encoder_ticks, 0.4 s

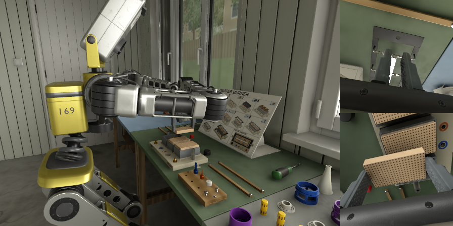R joints 83 17 -81 100 85 -91 -9, 399 13 114, 1 12 -99, -100 -1 -1, 89. L joints 96 52 -106 90 -92 71 -140, 516 293 64, 15 0 -99, -2 100 -1, 17. Torso joints 299. Base. Camera -6 -779 398, 38 89 -23, 92 -39 -1
2993,2245,1131,3187,3019,1008,1949,89,3138,2645,839,3073,1005,2861,450,17,299,0,0,2048

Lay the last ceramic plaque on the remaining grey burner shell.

2955,2168,1105,3189,2972,1047,2013,84,3138,2645,839,3073,1005,2861,450,17,299,0,0,2048
